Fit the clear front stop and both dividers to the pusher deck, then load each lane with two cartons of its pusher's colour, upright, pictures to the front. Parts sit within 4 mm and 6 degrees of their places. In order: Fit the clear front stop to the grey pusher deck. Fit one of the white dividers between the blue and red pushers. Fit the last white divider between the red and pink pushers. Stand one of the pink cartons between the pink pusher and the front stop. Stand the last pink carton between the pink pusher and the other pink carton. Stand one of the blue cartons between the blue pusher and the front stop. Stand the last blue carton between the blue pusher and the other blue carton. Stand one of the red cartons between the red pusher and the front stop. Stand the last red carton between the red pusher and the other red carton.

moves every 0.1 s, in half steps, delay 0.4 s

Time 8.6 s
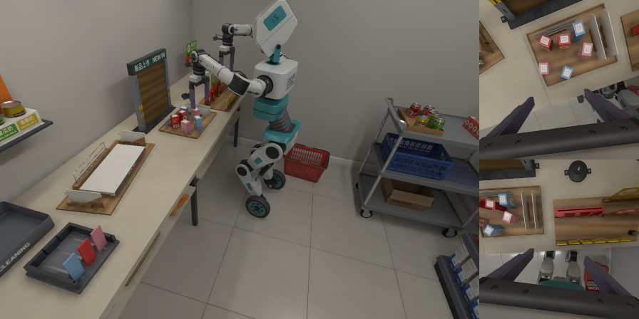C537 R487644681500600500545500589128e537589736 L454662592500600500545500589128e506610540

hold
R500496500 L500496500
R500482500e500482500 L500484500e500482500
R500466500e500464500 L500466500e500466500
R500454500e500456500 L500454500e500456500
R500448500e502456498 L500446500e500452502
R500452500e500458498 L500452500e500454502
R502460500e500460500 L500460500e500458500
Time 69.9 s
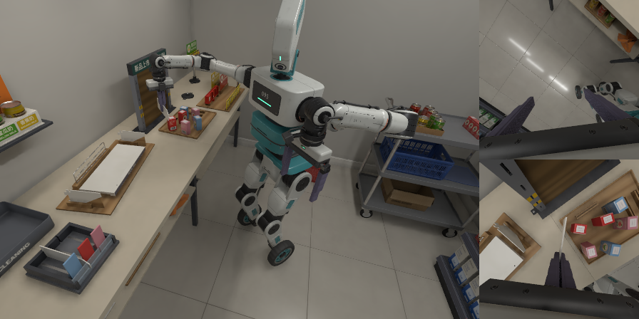C537 R404667574500600500585500553002e459612624 L557639402500600500447500585128e628587421

L499502496 B541502549
B548502558
R500500498 L502500500 B553503566
B558504571
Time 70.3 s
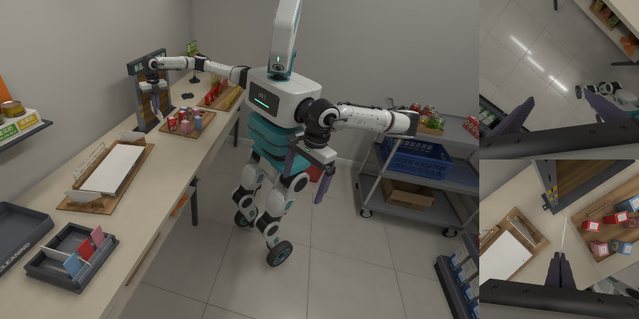C537 R396667560500600500582500557002e451612616 L559639398500600500442500581128e629587421

B561505574
R500500498 L502502498 B563505576
R500500498 B562504577
B561504576
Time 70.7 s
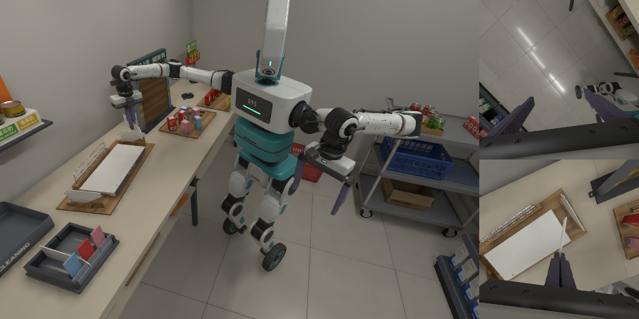C537 R378667515501600500570499572002e422612582 L568639386500600500428500569128e632588421

B558504572
B554504567
B549503560
B542502551
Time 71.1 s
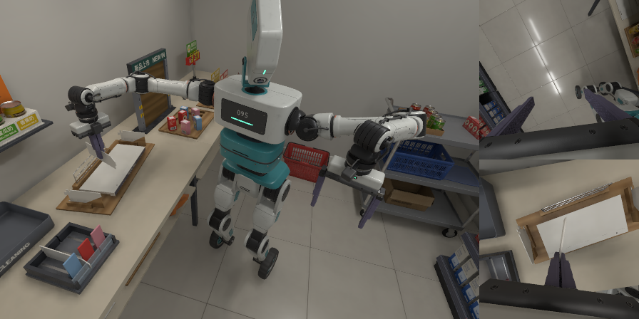C537 R367667454501600501551499586002e395612530 L582640373500600500414500551128e636588422

R501498504498500500500 B534501542
L498498502 B525501532
R499498504 B516500520
B507500508
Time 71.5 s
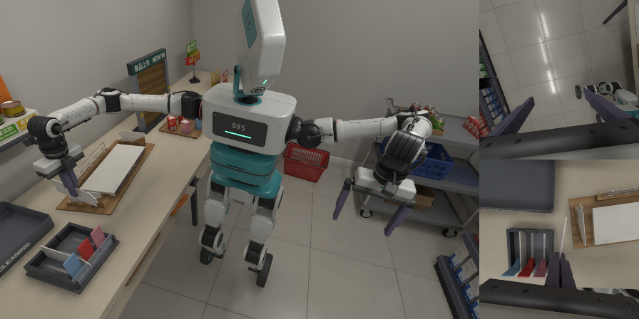C537 R370667398500600501532499595002e380612471 L597640364500600500405500531128e640588424

R499500504 L498500500
hold
hold
R500500498
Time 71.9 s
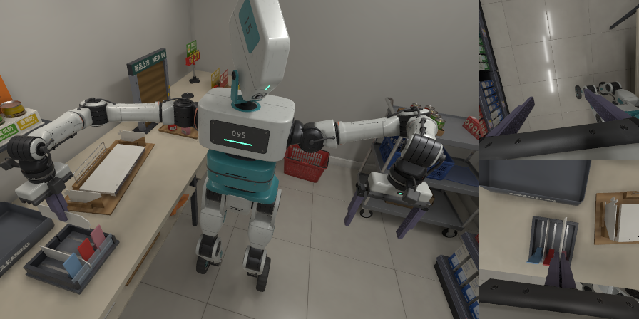C537 R373667381500600501525499597002e378612455 L602640362500600500403500525128e641587425

hold
hold
hold
R500510500
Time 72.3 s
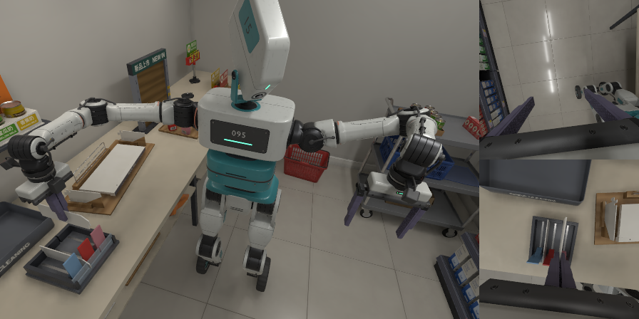C537 R373667382500600500526500597002e378612456 L602640362500600500403500525128e641587425

R498522500
R496540501
R496558501
R498570502500500498500
R500572502
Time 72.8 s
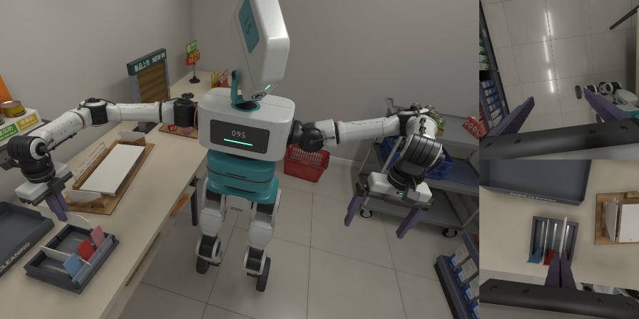C537 R373668382500600500526500597002e378612455 L602640362500600500403500525128e641587425

R500568500
R500562500
R500546500
R500528500
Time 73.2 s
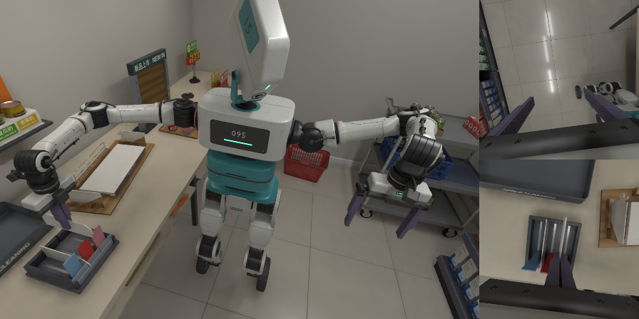C537 R373680382501600501525499597002e378616456 L602640362500600500403500525128e641587425

R500512500
hold
hold
R502498500498502502500
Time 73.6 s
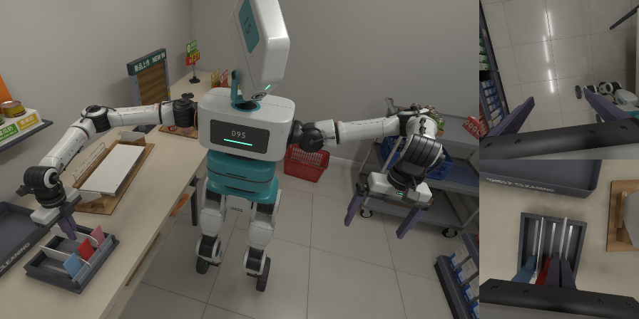C537 R373693382501600500526499597002e378619456 L602640362500600500403500525128e641587425

R504498501
R504502501
R502506500
R502510500
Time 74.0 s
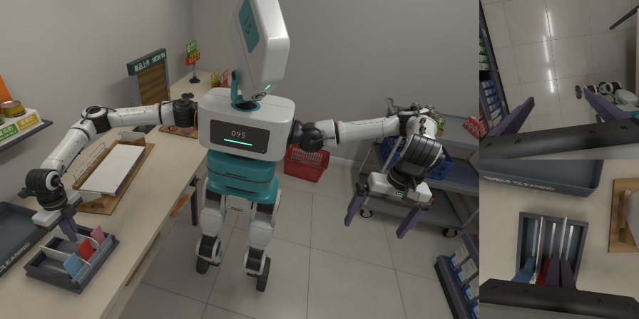C537 R373694382501600500526499597002e378620456 L602640362500600500403500525128e641587425

R500512500
R500514500
R500514500
hold
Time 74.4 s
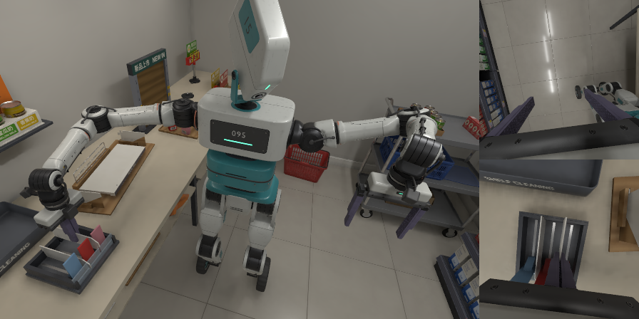C537 R373695382500600500526500596002e378620457 L602640362500600500403500525128e641587425

R500502500
hold
hold
R500508500
